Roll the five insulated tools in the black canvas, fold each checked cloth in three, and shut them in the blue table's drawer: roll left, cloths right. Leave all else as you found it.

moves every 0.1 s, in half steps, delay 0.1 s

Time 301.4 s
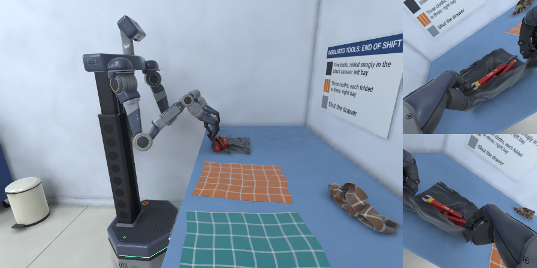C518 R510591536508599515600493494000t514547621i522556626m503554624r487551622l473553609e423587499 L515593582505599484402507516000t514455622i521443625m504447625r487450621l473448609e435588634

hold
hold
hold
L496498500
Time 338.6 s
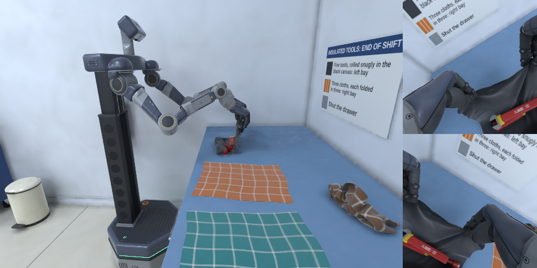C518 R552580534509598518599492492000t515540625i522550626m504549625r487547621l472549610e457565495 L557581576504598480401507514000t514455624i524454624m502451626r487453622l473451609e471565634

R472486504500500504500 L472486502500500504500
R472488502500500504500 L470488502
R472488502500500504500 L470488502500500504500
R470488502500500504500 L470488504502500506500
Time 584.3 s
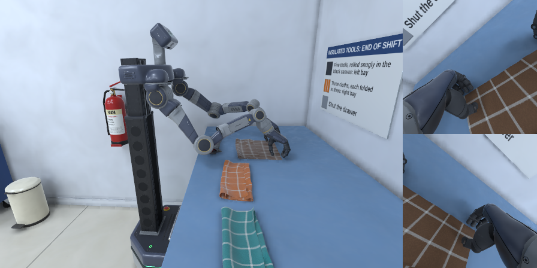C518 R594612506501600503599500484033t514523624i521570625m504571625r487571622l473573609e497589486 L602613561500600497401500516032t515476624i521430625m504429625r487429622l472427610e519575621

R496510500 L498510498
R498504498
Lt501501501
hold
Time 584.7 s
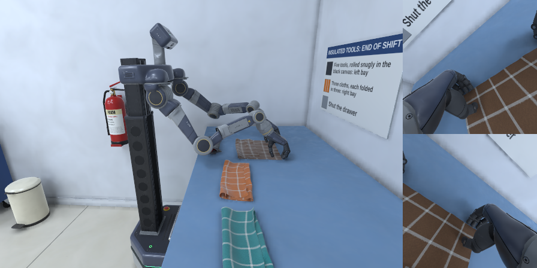C518 R593614506501600503599500484033t515523624i521570625m504571625r487571622l473573609e496590486 L602614561500600497401500516032t514476624i521430625m504429625r487429622l472427610e519576620

hold
R496502500t500504500i500497500m500496500r500495500l500496500 L494504501t501497500i500503500m500503500r500504500l500504500
R494502501i500496500r500494500l500495500 L492504501t501495500m500504500r500505500
R492502501t500504500i500496500m500495500r500494500l500495500 L492504501i500504500m500504500r500505500l500505500
R492502499t500504500i500496500m500495500r500494500l500495500 L492504501t500496500i500503500m500504500r500505500l500505500
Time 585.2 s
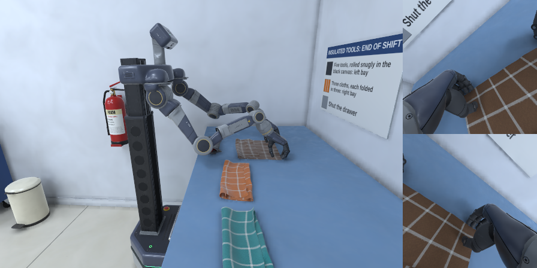C518 R593614506501600503599500484028t515525624i521568625m504568625r487567622l473570609e496590486 L601614561500600497401500516027t515474624i521432625m504432625r487432622l472430610e519576621

R492502499i500496500m500495500r500494500l500495500 L492504501t500496500i500504500m500504500r500505500l500506500
R494502501t500503500i500496500m500495500r500494500l500495500 L492504501t501496500m500504500r500505500l500506500
R494502501t500503500i500496500m500495500r500494500l500495500 L492504501t501497500i500504500m500504500r500505500l500506500
R492502501t500503500i500496500m500495500r500494500l500495500 Lt501497500i500504500m500504500r500505500l500506500
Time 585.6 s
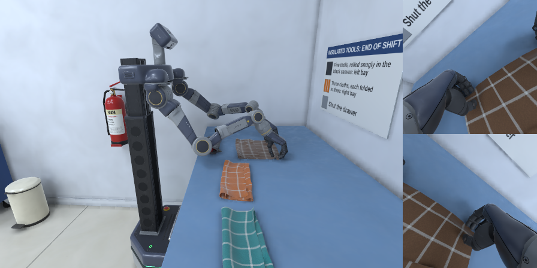C518 R592614506501600503599500484019t515529624i521563625m504562625r487559622l473563609e495590486 L600614561500600496401500516017t514469624i521436625m504437625r487438622l472437610e518577621

R492502499t500503500i500496500m500495500r500494500l500495500 L492504501t501497500i500504500m500504500r500505500l500506500
R492502499t500503501i500496500m500495500r500494500l500495500 L492504503t501497500i500504500m500504500r500505500l500506500
Rt500503501i500495500m500495500r500494499l500495500 Lt501497500i500504500m500504500r500505500l501506499
Rt500504500i500495500m500494500r500495499l500494500 L496502500t500497500i500504500m500504500r500505500l501506499
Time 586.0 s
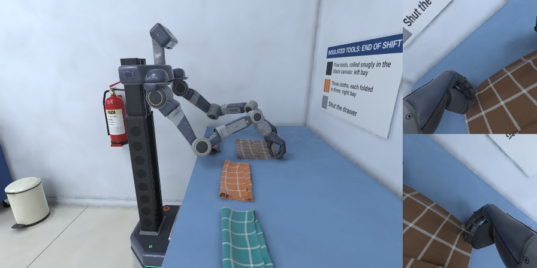C518 R591614506501600503599499484009t515534624i521558625m504556626r487552622l473557609e494591486 L599614562500600496401500516008t515465624i521441625m504442625r487445622l472445610e517577622

Rt500505500i500495500m500494500l500494500 Lt500497500i500504500m500504500r500506500
Rt500506500i500494500m500494500 Lt500496500i500504500m500504500r500505500l500502500
Rt500506500i500494499 Lt500496500i500504500m500505500
R498504500t500508499i500493498 Lt500495500i500505500m500505500
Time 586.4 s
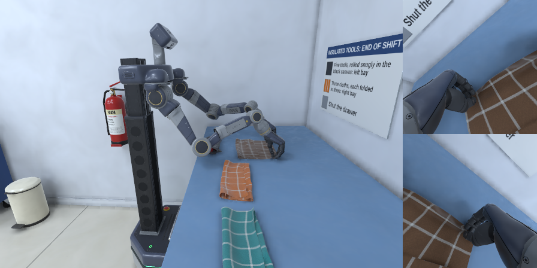C518 R591614506501600503599499484000t515537625i521554626m504550626r487547621l473550610e494591486 L599614562500600496401500516002t515463624i521446625m504446626r487452622l473451609e517577622

Rt500508499m500498499 L498504500t500494500i500506499m500506499
Rt501509497m500497498 Lt499493499i499506498m500506499
Rt501514495i499493497m500495497 Lt500492497m500503498
R498502500t502517493i499491496 L496502500t500487495i499508497m500505497
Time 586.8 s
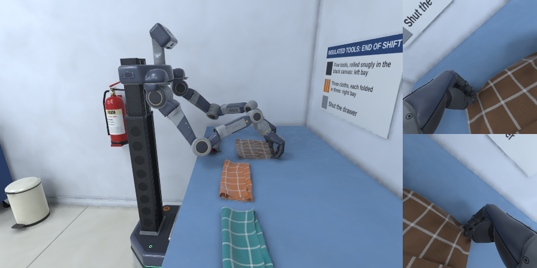C518 R591614506501600503599499484000t515539626i522551626m504548626r487547621l473549609e494591486 L599614561500600496401501516000t516462626i522448626m504449627r487453622l473451609e517577622

R498498498502498498500 L494498503500498500500t501482494i499510497m501506497
R496490498t502515495m501496498 L490490505498496498500
R494480499504496496500i498492497 L487482505496496496500t501483494
R492472501503496494500 L482474504495496494500i498511496
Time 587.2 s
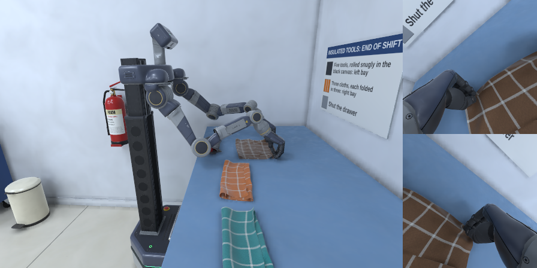C518 R590613506502600504599499485000t514546623i522550625m504546625r487547621l473549609e494592486 L598613562500600496401501514000t515461625i522448626m504450626r487453622l473451609e516578622

R488472501503496492500 L479470506495496494500
R482472502501498490500 L476472505497498492500
R476472503499498488500 L474474505499500490500
R470474505499500488500 L470474505499500488500e482512520
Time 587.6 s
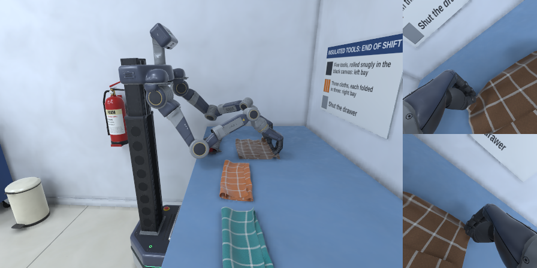C518 R588607506508600506599493487000t514546623i521552626m504547625r487547621l473549609e491593485 L594607563505600493401506512000t515461625i521448626m504450626r487453622l473451609e513580625

R466478504499500488500t501499500i500496499m500501499r500502500l500501500 L469476507499500488500
R466480506499500488500i500497499m500503499r500504500l500504500 L469480507499500488500
R466482506499500488500 L468482505499500486500
R464486506499500488500t501499500i499498499m500502500 L464486506499500486500
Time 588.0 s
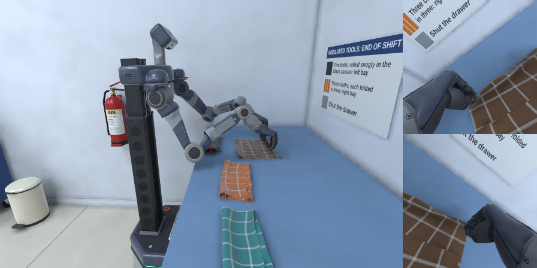C518 R582602507517598505598483488000t514545623i522552626m504548625r487549621l473551609e485598485 L588602564515599492402516512000t515461625i521448626m504450626r487453622l473451609e508584629

R462488504499500486500 L462490506499500486500
R462492506499500486500i500499500 L463492508499500486500
R462494506499500486500t501502499 L462494506499502486500
R462498506498500484500 L462498506498502484500
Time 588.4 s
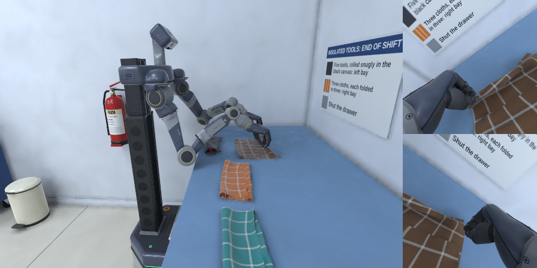C518 R575600509527596504596473488000t513543624i521550626m504550625r487551621l473553609e475602487 L581600566526596490404527511000t515461625i521448626m504450626r487453622l473451609e499590631

R462502506496500480500 L461502508498500482500e434532499
R460506506496500478500 L461504508498500480500
R460508506498500478500 L461508508498500480500
R462510504498500480500 L462510506498500480500
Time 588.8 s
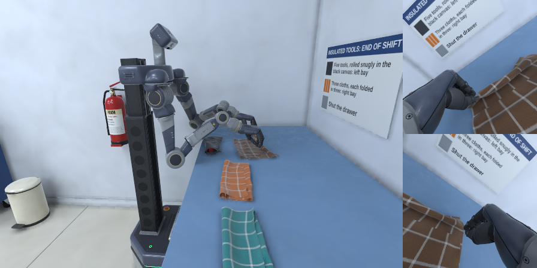C518 R567600510541591501591460489000t514544623i522551626m504551625r487551621l473553609e460606491 L574600568538592489409540511000t515461625i521447626m504450626r487453622l473451609e483598630

R466510504498500482500 L466508506498500480500e411522477
R468512503498500480500i500499499 L470508505498500480500e433502509
R470516505498500478500 L471514507498498480500e450486542
R468520505498500478500 L469520507498500478500e462476556
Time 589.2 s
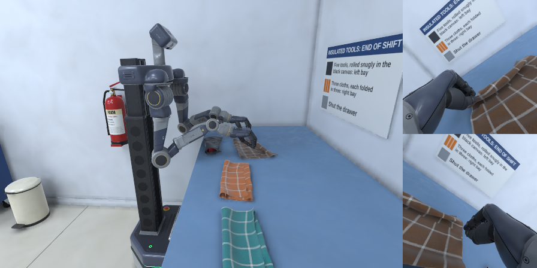C518 R560602511554584500584446490000t514544623i522551626m504551625r487551621l473553609e442607497 L567601569552584487416554510000t515461625i521448626m504450626r487453622l473451609e464603627

R468522505498500478500t501501499 L466524506498500478500e466474556
R470522503496500480500m500499500 L468526503498500480500e473476545
R474520503498500482500t500501499i501501500 L472522501498502484500e477480533
R478516504499500486500 L478518500497502488500e484486522
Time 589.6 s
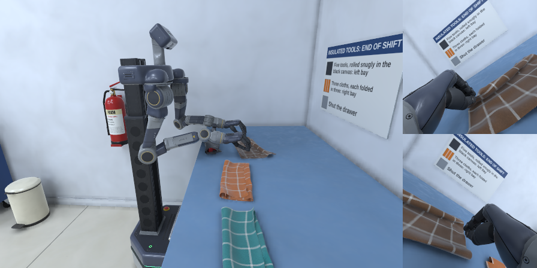C518 R554606512567574498574433491000t513542623i522549625m504550625r487551621l473553609e425603504 L561606570566574486426567509000t515461625i521448626m504450626r487453622l473451609e456598638

R485512506499498492500 L484512502497500492500e494488517
R490506503500500496500 L490508501500500496500e501492514
R496504500500500498500
Ri500503501
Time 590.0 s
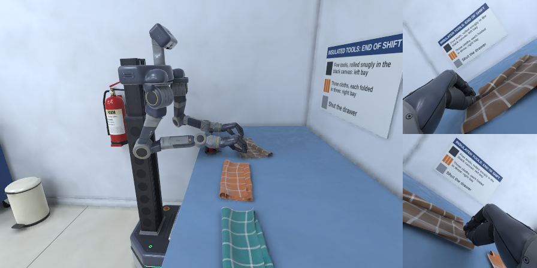C518 R551609513572569498569428492000t513542623i522549625m504550625r487551621l473553609e419599511 L558609570570570485431572508000t515461625i521448626m504450626r487453622l473451609e454595642

hold
R498498498
Ri500501500
hold
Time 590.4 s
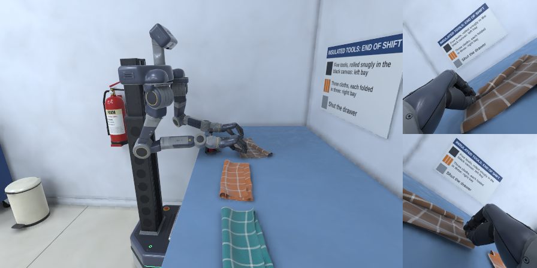C518 R551609513572569498569428492000t513542623i522550626m504550625r487551621l473553609e419599511 L558609570570570485431572509000t515461625i521448626m504450626r487453622l473451609e454595642

R500498498
R504494498500500504500
R508488497501500508500t500501499i501502500
R516480498501500514500t500498500i501505501m500502500r500503500l500502500
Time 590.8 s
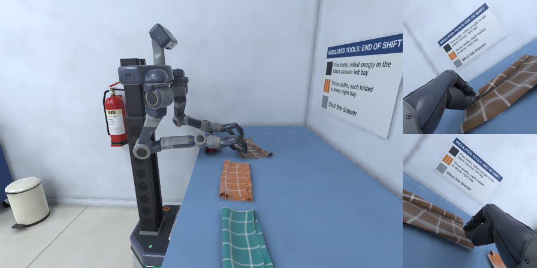C518 R552608513571570498570429492000t513542623i522549625m504550625r487551621l473553609e420600509 L558609570570570485431572509000t515461625i521448626m504450626r487453622l473451609e454595642

R522474498502500518500t500492500i502510501m500507500r500507500l500505500
R526472499504498522500t500490501i501513502r501508500
R530472499505498526500i500510500m500507500r500506501l500506500
R534478500503498528500t501494501i499507500m500507501r500506501l500506500
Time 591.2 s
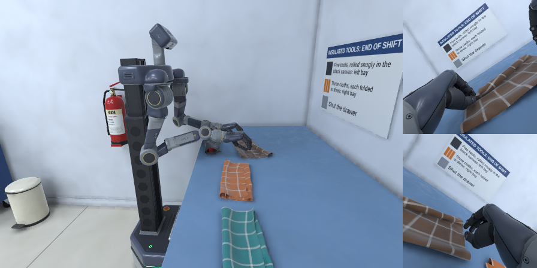C518 R556604512562579500578439491006t513535623i523557626m504555625r487557621l473557609e431605500 L558609570570570485431572509000t515461625i521448626m504450626r487453622l473451609e454595642

R534484498501496526500t501495500i499506499m500508500r500506500l500507500
R536488498501494524500l500506500
R538490498501492524500t501496501i499504500m500505500r500505500l499506500
R538490498501492524500t501497501
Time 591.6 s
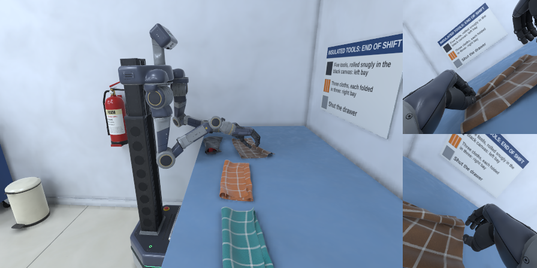C518 R564601512545589503589455493022t514528623i522565626m504564625r487564621l473565609e453607494 L558609570570570485431572509000t515461625i521448626m504450626r487453622l473451609e454595642

R540490498501492524500t501496500i499504500m500504500r500505500l500505500
R542492498501492524500t500498500
R544492497501492524500t500497500i500504499m500505500r500504500l500505500
R544494499501492524500
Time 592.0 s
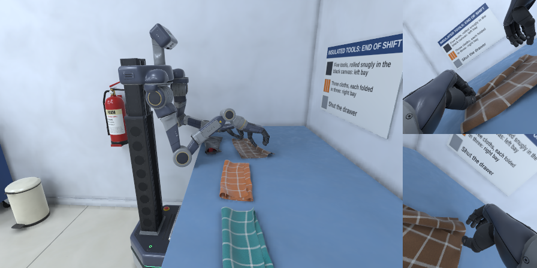C518 R572599512527596505596473499030t515524624i521570626m504569625r487570622l473572610e474603489 L558609570570570485431572509000t515461625i521448626m504450626r487453622l473451609e454595642

R542494500500492522500t500497500i500503500m500504500r500503500l500503500
R538496500500492520500
R530496501500494516500t500497500i500502500m500502500r500503500l500502500
R522496500501496510500
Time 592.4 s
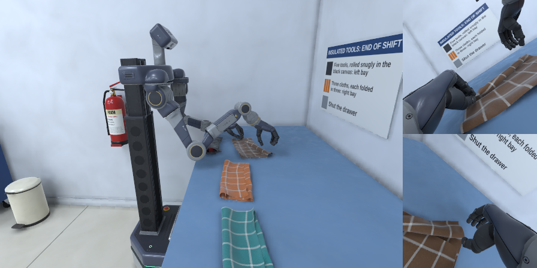C518 R581599512509599506599491505037t515521624i521573625m504573625r487573622l473575610e490595486 L558609570570570485431572509000t515461625i521448626m504450626r487453622l473451609e454595643

R512496499500498504500r500501500
R504498500500500502500
hold
hold
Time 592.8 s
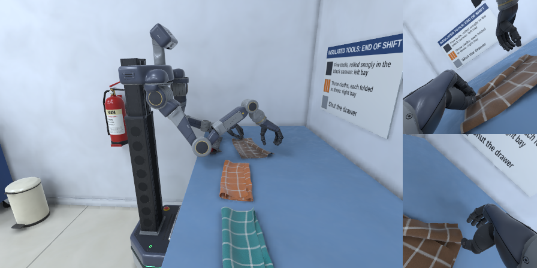C518 R585598512503600507600496507040t514519624i521574625m504574625r487575622l473577610e495591486 L558609570570570485431572509000t515461625i521448626m504450626r487453622l473451609e454595643

R498502502500496500500
R501506506498490500500t501501500r500499500l500499500
R501512512498484500500t501505500i500498500m500499500
R502516518498478500500t500502500m500498500r500498500l500498500
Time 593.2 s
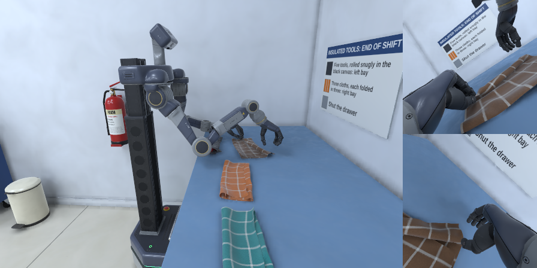C518 R585599513503600506599497510040t515519624i521574625m504574625r487575622l473577610e495591486 L558609570570570485431572509000t515461625i521448626m504450626r487453622l473451609e454595643

R502520520498474500500t500504500i500498500
R502520520498470500500t499500500m500498500r500498500l500498500
R502520518496466500500t500503500i500498500
R501522514496468502500t500499500m500498500r500499500
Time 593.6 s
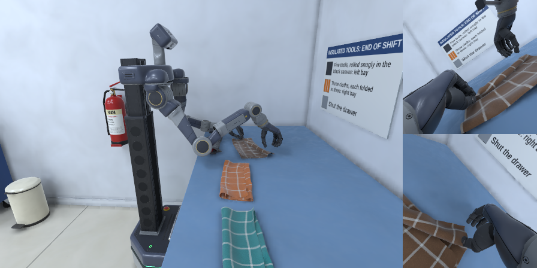C518 R586604517501600505595498530034t515523624i521572625m504572625r487573622l473575610e496590486 L558609570570570485431572509000t515461625i521449626m504450626r487453622l473451609e454595643

R501522510498474502500t500504500r500499500
R499518506498480500500t500499500
R496518502500486500500
R496518500l500499500
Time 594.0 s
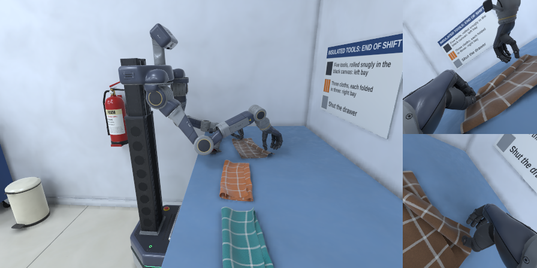C518 R586608520499600502587500549030t515525624i521570625m504571625r487571622l473574610e497589485 L558609570570570485431572509000t515461625i521449626m504450626r487453622l473451609e454595643

R498516500500498500500
R498516500
R496514500500498500500
R496510500
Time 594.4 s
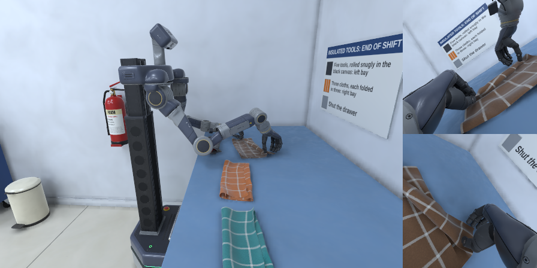C518 R586612520498600502586500552032t515523624i521570625m504570625r487571622l473573610e496590485 L558609570570570485431572509000t515461625i521449626m504450626r487453622l473451609e454595643

R496508500500498498500
hold
hold
hold
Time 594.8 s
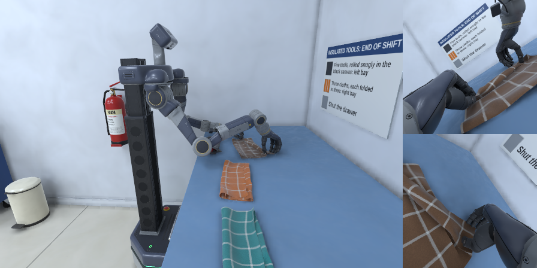C518 R586614520499600502585499553032t515523624i521570625m504570625r487571622l473573610e496590485 L557609570570570485431572509000t515461625i521449626m504450626r487453622l473451609e454595643

R498504498t500503500i500496500m500496500r500496500l500497500
R496504498t500504500m500495500r500495500l500496500
R494504497i500496500m500495500r500495500l500495500
Rt500504500i500496500m500495500r500495500l500495500
R496504498t500504500i500496500m500495500r500495500l500495500
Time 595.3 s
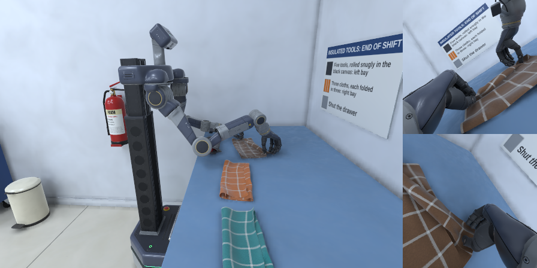C518 R585614520499600502585500553025t515526624i521567625m504566625r487566622l473569610e495591485 L558609570570570485431572509000t515461625i521449626m504450626r487453622l473451609e454595643

R496504498i500495500m500495500r500495500l500494500
Rt500504500i500495500m500495500r500495500l500494500
Rt500504500i500495500m500495500r500495500l500494500
Rt500504500i500495500m500495500r500495500l500494500
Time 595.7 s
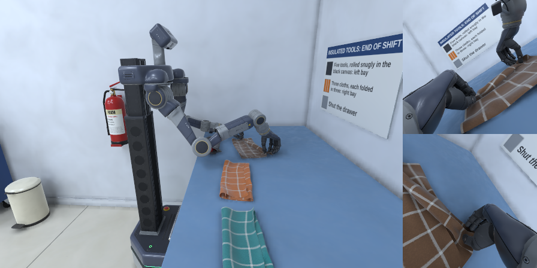C518 R585614520499600502585500553016t515529624i521561625m504559625r487560622l473562610e495591485 L558609570570570485431572509000t515461625i521449626m504450626r487453622l473451609e454595643

Rt500505500i500495500m500495500r500495500l500494500
Rt500505500i500495500m500495500r500495500l500494500
Rt500505500i500495500m500495500r500494500l500494500
Rt500505500i500494500m500495500r500494500l500495499
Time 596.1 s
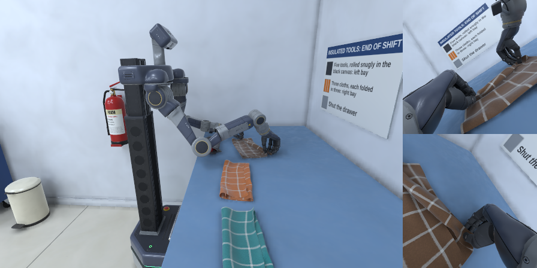C518 R585614520499600502585500553005t515534624i521555626m504553625r487554622l473554610e495591485 L557609570570570485431572509000t515461625i521449626m504450626r487453622l473451609e454595643

Rt500506500i500494499m500495500r500495500
R498506498t500507500i500495499
Rt500504499i499498499m500499499
Rt501510497i499494498m501497499
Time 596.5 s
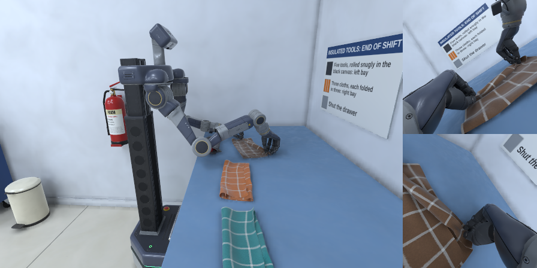C518 R585614520499600502585499553000t515537626i522551626m504548626r487547622l473549609e495591485 L557609570570570485431572509000t515461625i521449626m504450626r487453622l473451609e454595643

Rt501516495i499491497m501495498
Rt502519494i499489496
Rm500495497
Rt501519493i498489496
R498504498
R498500498
R500494498502502498500
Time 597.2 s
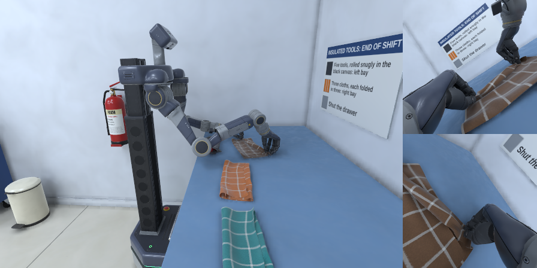C518 R585614520499600502585500553000t515538625i521550626m503547626r487547622l473549609e495591485 L558609570570570485431572509000t515461625i521449626m504450626r487453622l473451609e454595642

R500488498504504498500
R500482498504506496500
R498478498504506496500
R494478497503508494500
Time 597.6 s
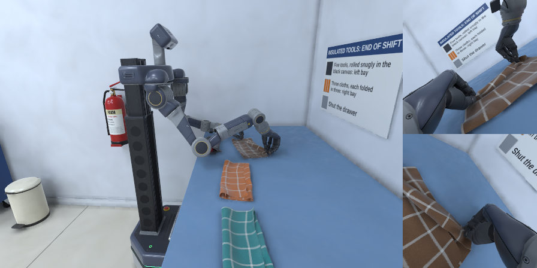C518 R585611519501600504586497550000t515538625i521550626m503547626r487547622l473549609e495591485 L558609570570570485431572509000t515461625i521449626m504450626r487453622l473451609e454595643

R491480495503510494500
R489482493505510493500
R487482493505510493500e481510494
R483484494503510494500e481512494
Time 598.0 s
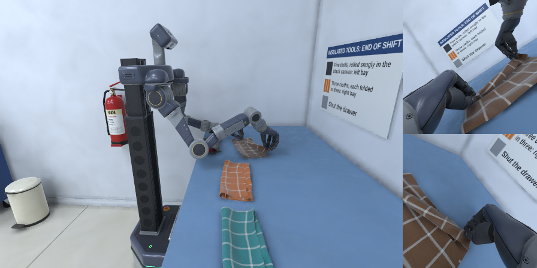C518 R584607518507599508590491544000t515538625i521550626m503547626r487547622l473549609e492593485 L558609570570570485431572509000t515461625i521449626m504450626r487453622l473451609e454595643

R483486494503510494500
R485492496504506496500
R492494497502504498500
R494496499
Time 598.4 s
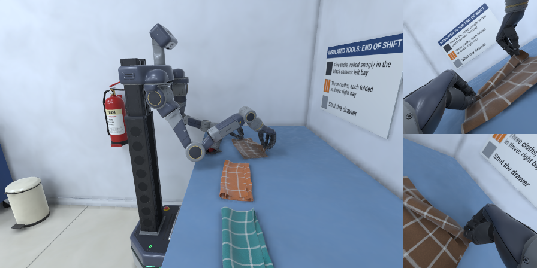C518 R581604517511599509592486538000t515538625i521550626m503547626r487547622l473549609e488596484 L558609570570570485431572509000t515461625i521449626m504450626r487453622l473451609e454595643

hold
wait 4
R500500500
hold
hold
